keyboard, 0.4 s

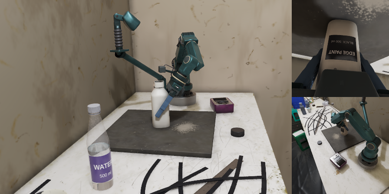R 24 347 1064, -59 81 -3, 5 0 -100, 68. Camera 427, -2 26 97, 100 6 0

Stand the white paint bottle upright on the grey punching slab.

> f1 z12
